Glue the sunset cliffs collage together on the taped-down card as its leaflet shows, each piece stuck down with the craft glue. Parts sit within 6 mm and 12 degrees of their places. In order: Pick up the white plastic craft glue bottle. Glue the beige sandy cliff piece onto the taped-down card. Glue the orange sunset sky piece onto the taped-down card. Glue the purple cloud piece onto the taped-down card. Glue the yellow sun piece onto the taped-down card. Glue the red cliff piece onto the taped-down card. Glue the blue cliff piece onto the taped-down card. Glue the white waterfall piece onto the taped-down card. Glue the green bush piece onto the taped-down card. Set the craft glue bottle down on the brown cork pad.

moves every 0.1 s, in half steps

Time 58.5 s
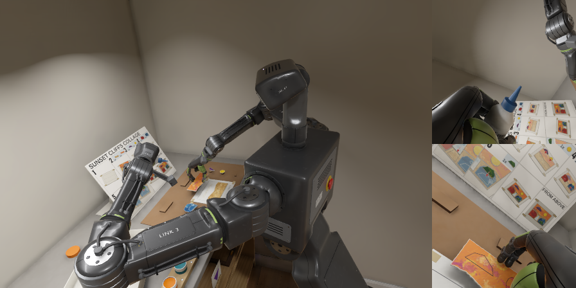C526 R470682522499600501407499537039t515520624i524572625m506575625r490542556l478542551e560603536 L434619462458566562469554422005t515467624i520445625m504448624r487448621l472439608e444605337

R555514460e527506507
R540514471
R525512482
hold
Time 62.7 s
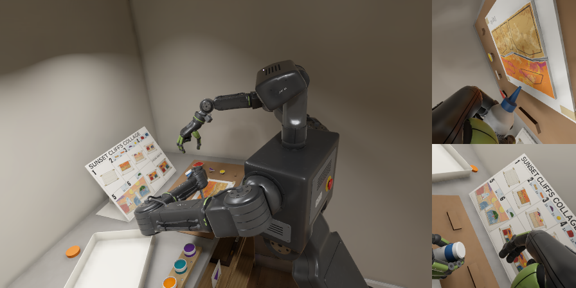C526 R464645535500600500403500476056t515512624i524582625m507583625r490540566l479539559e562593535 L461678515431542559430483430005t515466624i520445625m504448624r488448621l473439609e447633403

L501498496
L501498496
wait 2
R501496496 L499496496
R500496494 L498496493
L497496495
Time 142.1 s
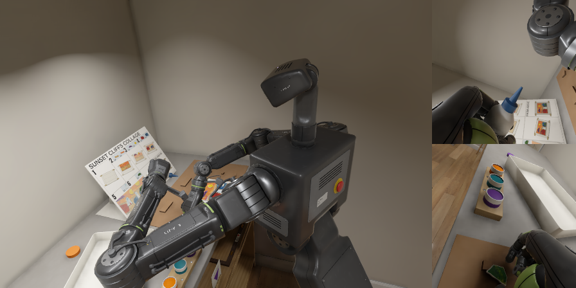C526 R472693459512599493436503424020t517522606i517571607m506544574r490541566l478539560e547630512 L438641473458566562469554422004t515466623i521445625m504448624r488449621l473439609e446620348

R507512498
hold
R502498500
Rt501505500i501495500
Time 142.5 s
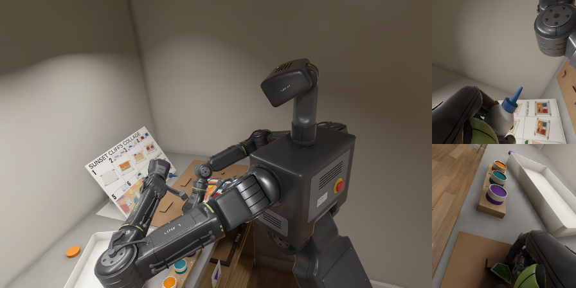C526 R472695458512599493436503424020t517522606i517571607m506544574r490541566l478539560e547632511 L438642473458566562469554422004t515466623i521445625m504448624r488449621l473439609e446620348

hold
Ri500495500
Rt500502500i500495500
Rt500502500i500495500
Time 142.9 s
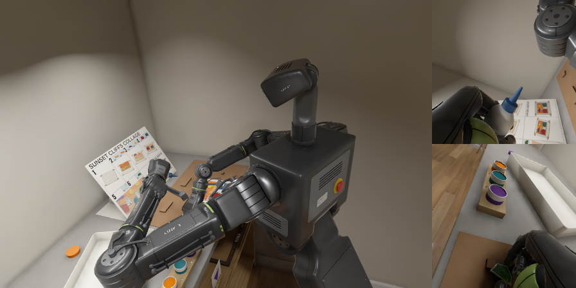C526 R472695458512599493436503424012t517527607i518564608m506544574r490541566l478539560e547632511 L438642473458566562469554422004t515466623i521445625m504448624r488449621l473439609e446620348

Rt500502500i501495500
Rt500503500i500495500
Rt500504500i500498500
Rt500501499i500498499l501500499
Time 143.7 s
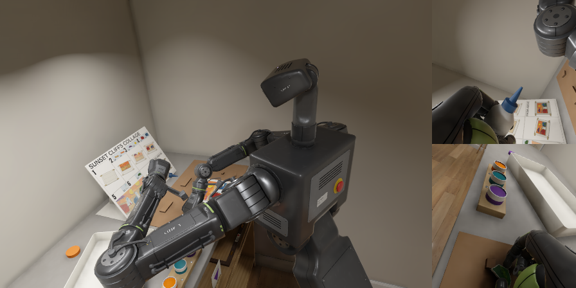C526 R472695458512599493436503424007t518530606i518561608m506544571r490540563l479539556e547632511 L438642473458566562469554422004t515466623i521445625m504448624r488449621l473439609e446620348

Rm500500497
Rm500500497r500500497l500500498
Rm500500497r500501497l500501498
R504490501
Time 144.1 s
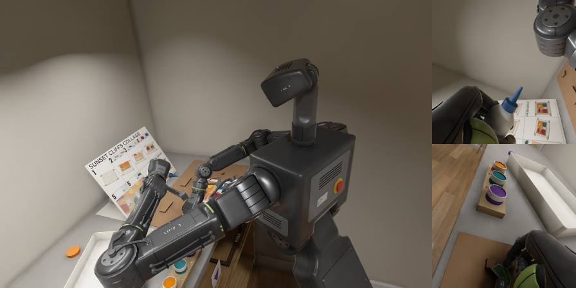C526 R472694458512599493436503424007t518531606i518562608m506544567r490541560l479540554e547631511 L438642473458566562469554422004t515466623i521445625m504448624r488449621l473439609e446620348

R503480503m500500497r500501498
R506466508e501476511
R510458517500502500500
R517464533502512500500
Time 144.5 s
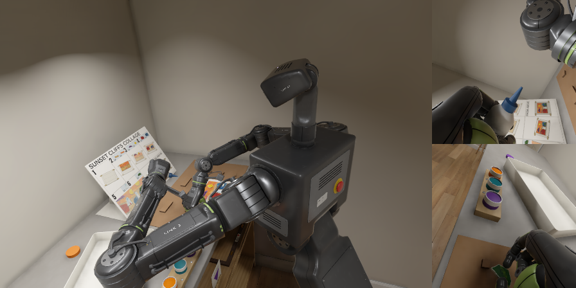C526 R473687461512599493434503425006t518531606i518561608m506544564r490541558l479541553e548627514 L438642473458566562469554422004t515466623i521445625m504448624r488449621l473439609e446620348

R523474547502524500500m500501500r500501499l500501499
R527486556501530502500
R529494559503534503500
R529498559504536501500e549472535
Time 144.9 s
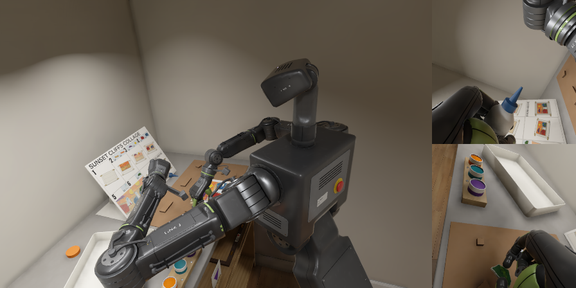C526 R479685473509599493418503442007t518531606i518561608m506545564r490542557l478542552e558623523 L438641473458566562469554422004t515466623i521445625m504448624r488449621l473439609e446620348

R529498559504534501500
R527498558504534501500
R529498559504534501500
R529498559503536503500
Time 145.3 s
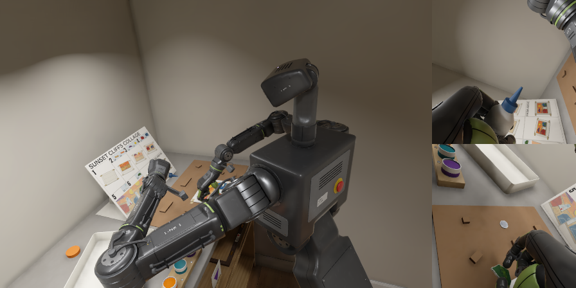C526 R484685486506600494406504466007t518531606i518561608m506545564r490542557l478542552e569618529 L438642473458566562469554422004t515466623i521445625m504448624r488449621l473439609e446620348

R528498561503536503500
R529498559504534501500
R527498558504534501500e540496512
R527498558504536501500e537498509
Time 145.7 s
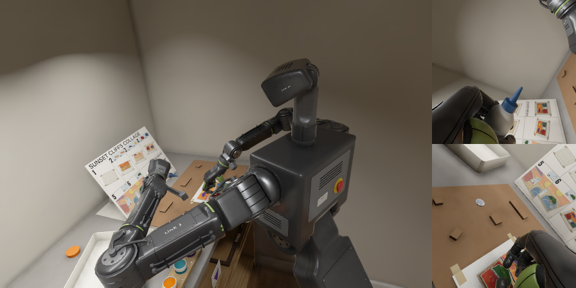C526 R490685499503600495400502492007t518531606i518561608m506545564r490542557l478542552e579617532 L438642473458566562469554422004t515466623i521445625m504448624r488449621l473439609e446620348

R529500559504536501500e537502507
R529500559503534503500e539502508 Ll501502499
R529500559504534501500
R529504559504534501500
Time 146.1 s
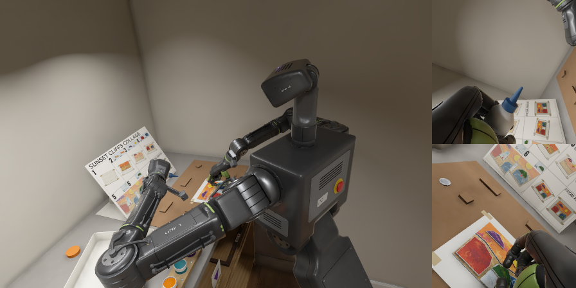C526 R495685513501600498402501519007t518531606i518561608m506545564r490542557l478542552e588617534 L438642473458566562469554422004t515466623i521445625m504448624r488449621l473440608e446620348

R525506556504532501500t499501500i501494497 Ll501500500
R523512547504526501500
R516512535504520501500
R510508517
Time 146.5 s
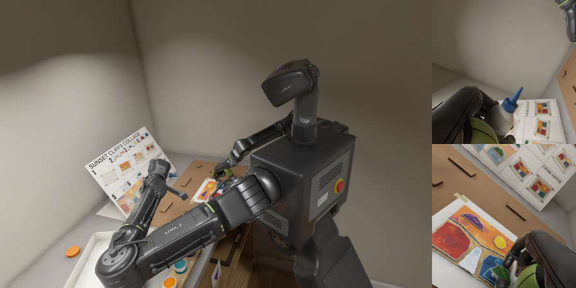C526 R499688521500600500406500535007t518531607i518561608m506545564r490542557l478542552e593620534 L438641473458566562469554422004t515466623i521445625m504448624r488449621l474439609e446620348

hold
R502498500500500500500
hold
R502498499
R500502498500492500500
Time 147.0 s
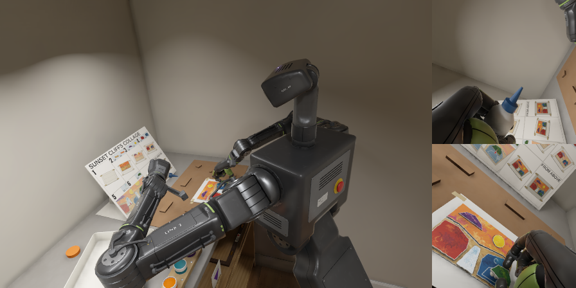C526 R499688522500600500407500536007t518531607i518561608m506545564r490542557l478542552e593620534 L438642473458566562469554422004t515466623i521445625m504448624r488449621l474439609e446620348

R500506498500482500500
R500508498500474500500
R499508498500472500500
R499508498500476500500
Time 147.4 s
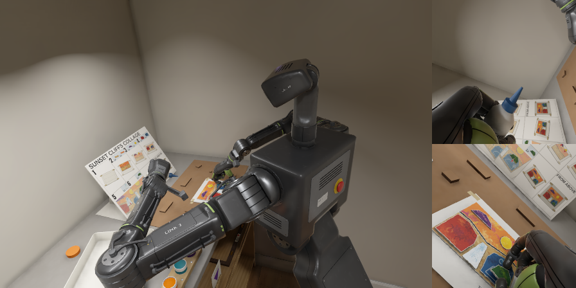C526 R499691522501600500402501518007t518531607i518561608m506545564r490542557l478542552e593619534 L438642473458566562469554422004t515466623i521445625m504448624r488449621l474439609e446620348

R501510496500482502500
R502510499
R502510499500498500500e496500499
R502506499e492494500
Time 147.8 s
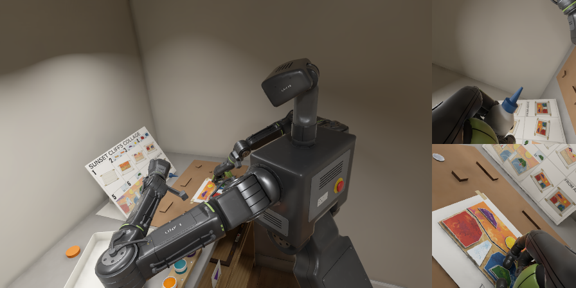C526 R498693521500600500401500512007t518530607i518561608m506545564r490542557l478542552e593619534 L438641473458566562469554422004t515466623i521445625m504448624r488449621l474439609e446620348

R502502499i501496498e498500500
Rt500501500i500499500e500504500
R502500499t500499500i500501500
Rt500496500i499503500
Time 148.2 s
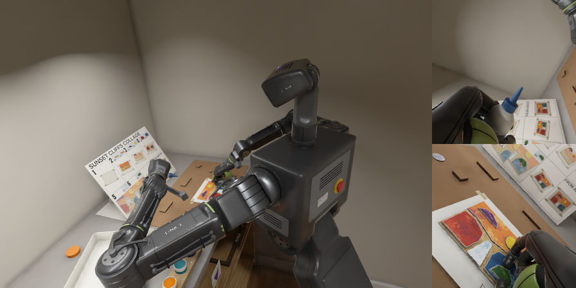C526 R498693521500600500401500512008t518530607i518561608m506545564r490542557l478542552e592619534 L438642473458566562469554422004t515466623i521445625m504448624r488449621l474439609e446620348

Rt500494500i499506500
Rt500494500i499507500m500499504r500499504l500500502 Lt501493499l499501500
Ri499507500m500500506l500498505
Rm500500506
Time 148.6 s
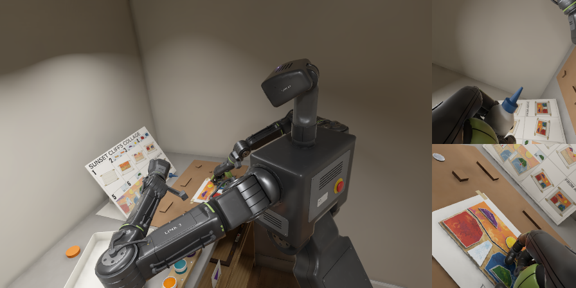C526 R498693521500600500401500512017t518524607i517568607m506544569r490541561l478540555e592619534 L438641473458566562469554422005t515467624i521445625m504448624r488449621l473439609e446620348

Rm500500505r500500502l500500503 Le498488501
R502498500t500502500m500499504r500500502l500500502
Ll501502500e496482499
Ri500499500r500500502
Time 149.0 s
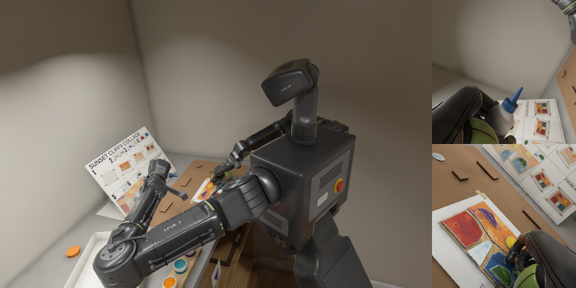C526 R498693521500600500401500512017t518524607i517570607m506543574r490541563l478540558e592619534 L438642473458566562469554422005t515467624i521445625m504448624r488449621l473439609e445617348

Rt499501499i500500501r500499503l501499502 Le496482499
Rt499503498i500497499m500500499r500499501l501499500
Rt500504498i501497499m500500497r500500497l501500498 Le497486503
Rt500504499i500497499r500500497
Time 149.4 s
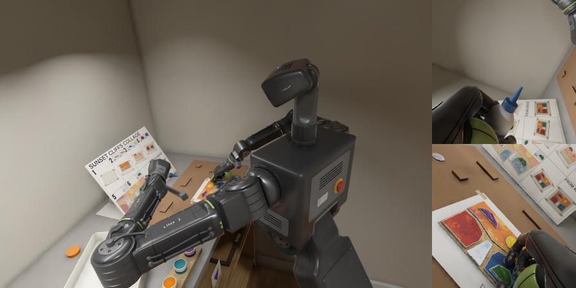C526 R498693521500600500401500512013t517527605i518567607m506543572r490541563l479539557e592619534 L438642473458566562469554422005t515467624i521445625m504448624r488449621l473440609e445614348

Rt500503500i500498500m500500497r500500497l501500497
Rt500502500i500498500m500500497r500500497l500500498
Rt500498501i500501501m500500504r500501503l500500503
hold
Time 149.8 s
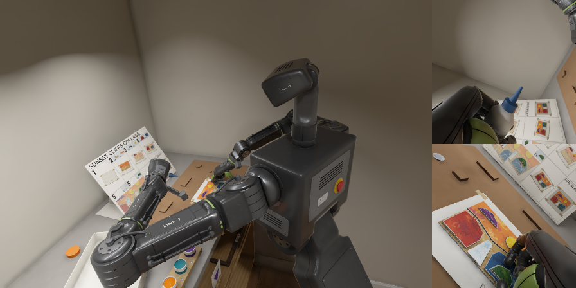C526 R498693521500600500401500512012t517528606i518566607m506543572r491541563l479539557e592619534 L438642473458566562469554422005t515467624i521445625m504448624r488449621l473440609e445614348

R502492500
R502476500r499500502
R498454500
R488430499r500499501
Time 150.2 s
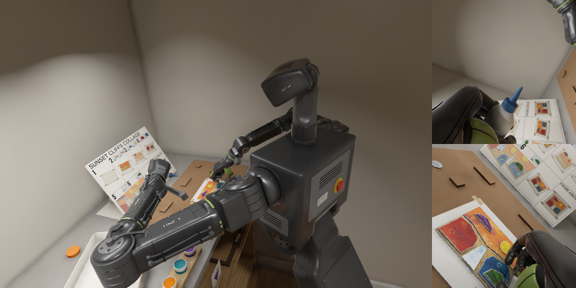C526 R498686521500600500401500512014t517526607i518567607m506543575r490541566l479539559e593616534 L438642473458566562469554422005t515467624i521445625m504448624r488449621l473440609e445614348

R475418500500502500500t499492501i498510500 L507498504499502498500
R463414501t498486508i497519512 L515500516496508491500
R454414503500502500500t498482514i498519516 L527504532494512484500
R450416504500504500500t499485514 L542510548491516477500
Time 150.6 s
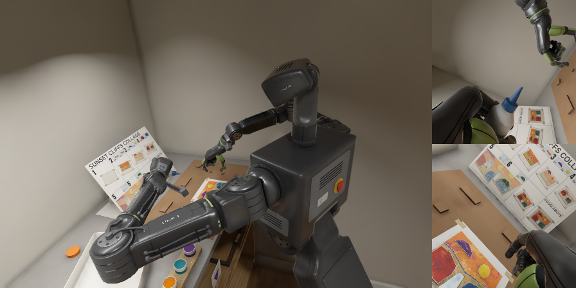C526 R489668522500600500401500513040t515510618i515588622m506543575r490540566l479539559e588608534 L443643477468572562468554422005t515467624i521445625m504448624r488449621l473440609e443613352

R450416504500504500500i501504505e455454489 L556512557488520474500
R450416502t500497503i500501501e452450486 L559512560488520472500
R456422501500504500500e458460485 L556510555490520475500
R465438500 L545510544491516479500
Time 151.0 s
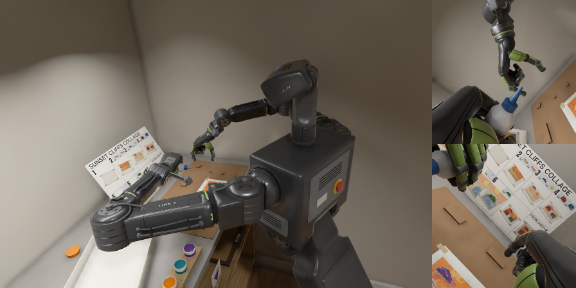C526 R478651522500600500401500516047t515505623i515589624m506543575r490540566l479539559e578599532 L455646490492581559467553422005t515467624i521445625m504448624r488449621l473440609e437608368

R473450501 L536504536494512484500e493444562
R477456502 L537508532494510484500e500426568
R471448501501502502500 L540508539494510482500
R460432502501504502500 L545510550491512477500
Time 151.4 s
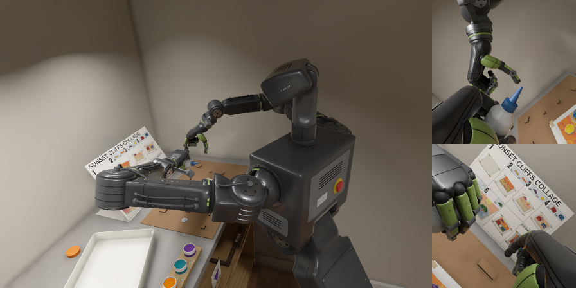C526 R471640523500600500401500517047t515505623i515589624m506543575r490540566l479539559e572594529 L462649498507583555468554422005t515467624i521445625m504448624r488449621l473440609e437592383

R454424503500504500500 L553516559488514472500e524440617
R454422503500504500500 L559518562489512468500e518492603
R461432501 L561520563490510467500e513524590
R472448497 L559518562492506467500e511542579
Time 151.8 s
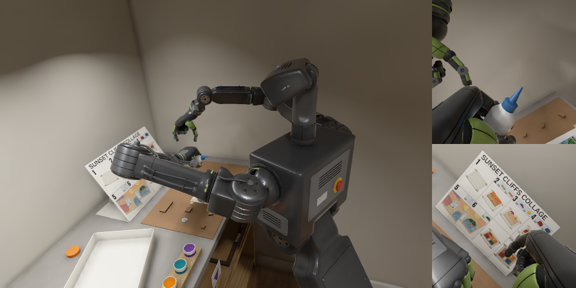C526 R462626524500600500402500519047t515505623i515589624m506543575r490540566l479539559e561588523 L474653510529584547472554421005t515467624i521445625m504448624r488449621l473440609e442586406

R484470498 L557520560492502465500e512550569
L557518560492498465500e516550568
L558518558492496465500
R504498499500502500500 L554518555492492467500
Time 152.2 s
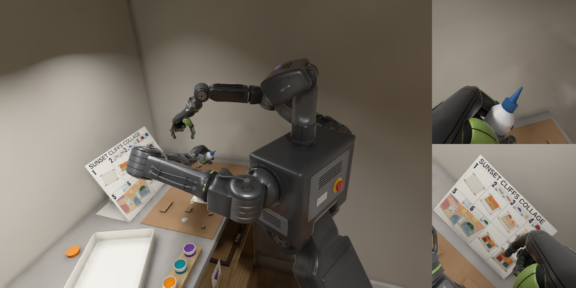C526 R459623524500600500402500519047t515505623i515589624m506543575r490540566l479539559e559586521 L488658524552575541488554416005t515467624i521445625m504448624r488449621l473440609e445596420

R504498499 L549518551492490467500
L546518547494488468500
L545518542494484468500
L543518542493482469500
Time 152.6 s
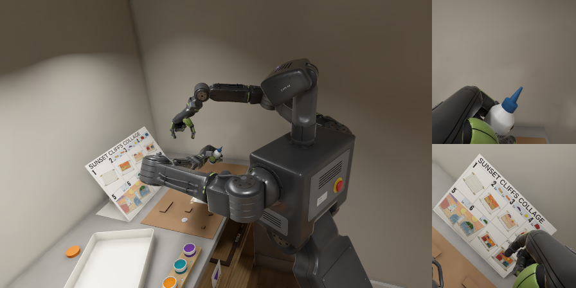C526 R460622524500600500402500520047t515505623i515589624m506543575r490540566l479539559e559586521 L498661534564564542506550414005t515467624i521445625m504448624r488449621l473440609e449609429

L541516541493482471500e523572524
L544516540493482469500e528578521
L544518540493480469500e533588516
L544520540493480471500t499492498
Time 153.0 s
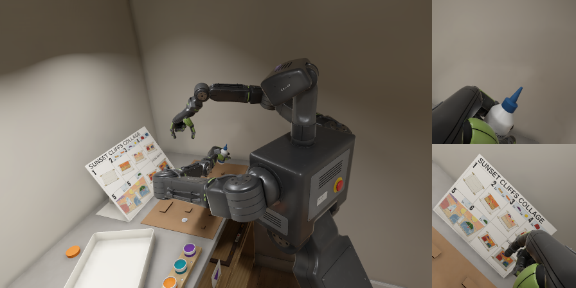C526 R460623524500600500402500520047t515505623i515589624m506543575r490540566l479539559e559586521 L507665544572551548529541413005t515467624i521445625m504448624r488449621l473440609e455626433

L544520538493482471500
L548526541493482469500
L551532544495482472500
L552544546494482474500
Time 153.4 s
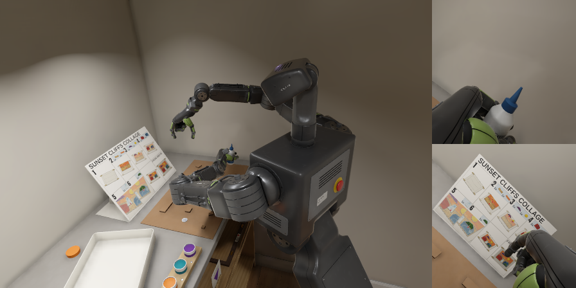C526 R460622524500600500402500520047t515505623i515589624m506543575r490540566l479539559e559586521 L519671555575536556550526417005t515467624i521445625m504448624r488449621l473440609e466637440

L545544542495484478500e584564527
L534538529496490484500
L519528515496494491500
L507510504
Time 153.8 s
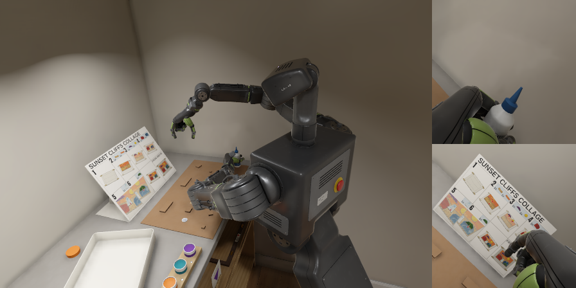C526 R460622524500600500402500520047t515505623i515589624m506543575r490540566l479539559e559586521 L525679561575530560557517420005t514467624i521445625m504448624r488449621l473439609e481648444

hold
hold
L501496496t501492498
hold
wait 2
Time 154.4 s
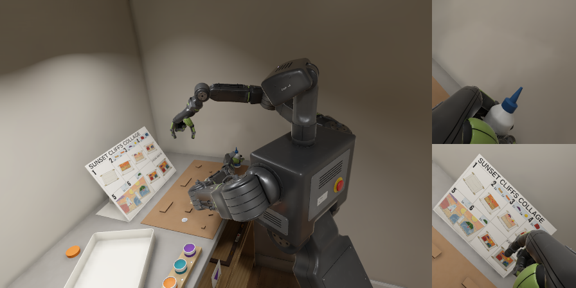C526 R460623524500600500402500520047t515505623i515589624m506543575r490540566l479539559e559586521 L525679561574530560558517420005t515467624i521445625m504448624r488449621l473440609e482648444

R499498496 L500492494
R500498494
hold
hold
hold
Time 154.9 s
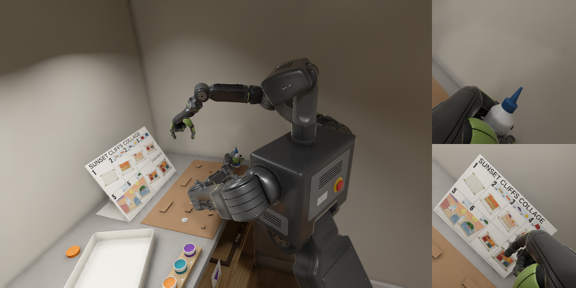C526 R460623523500600500402500520047t515505623i515589624m506543575r490540566l479539559e558586521 L525679561574530560558517420005t515467624i521445625m504448624r488449621l473440609e481648444

L501506496502500499500
L501518496
L501522496
L501518496
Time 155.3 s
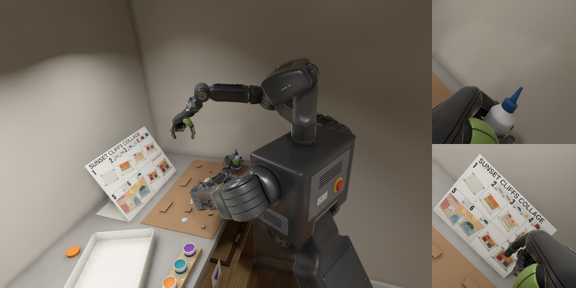C526 R460623523500600500402500520047t515505623i515589624m506543575r490540566l479539559e558586521 L525681561575529560558518420005t515467624i521445625m504448624r488449621l473440609e483649445

L501514496
L501510496
hold
Lt501494499i500503499
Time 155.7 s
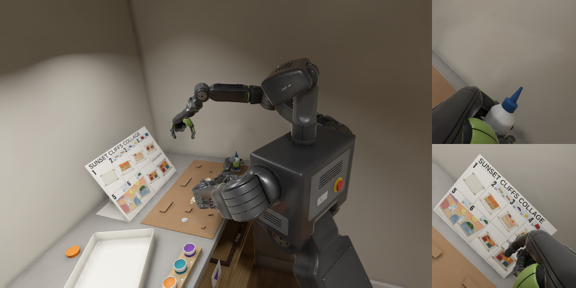C526 R460622523500600500402500520047t515505623i515589624m506543575r490540566l479539559e558586521 L525685561575528560557518420005t515467624i521445625m504448624r488449621l474440609e485648446

Lt500498500i500501500l500501500
Lt500501500i500499500m500499500r500499500l500499500
Lt499503500i500497500m500496500r500496500l500497500
Lt499504499i500496499m500494500
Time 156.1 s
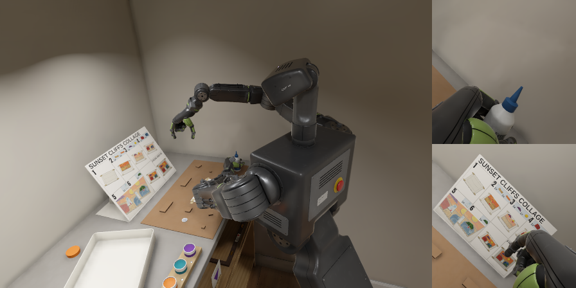C526 R460623523500600500402500520047t515505623i515589624m506543575r490540566l479539559e558586521 L525685561575529560557518420009t515469624i521443626m504447624r488447621l474438609e485648446

Lt499517500i500482500m500483501r499480501l497484500
Lt500517500i500482500l498481500
Lt500510500i500485500m500483501r500487500l499485500
Lr501491500l500487498
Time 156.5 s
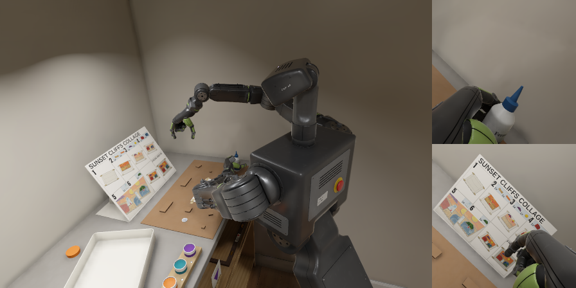C526 R460623523500600500402500520047t515505623i515589624m506543575r490540566l479539559e558586521 L525685561575529560557518420044t515485624i521424625m504426625r487428621l473419609e485648446

Lt500499500l500497500
Ll500502500
Lr500498500
Ll500503500
hold
